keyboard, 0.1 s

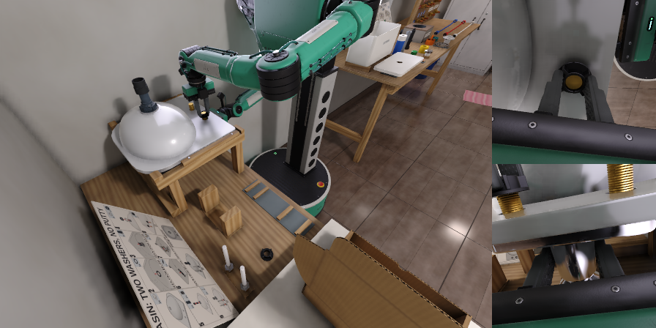R -234 577 841, -70 -12 -70, -71 1 71, 44. L -196 493 807, 0 100 0, 83 0 55, 26. Base. Camera 751, -3 70 71, 100 5 0

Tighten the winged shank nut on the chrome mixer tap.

R> x19 L> e12 x6
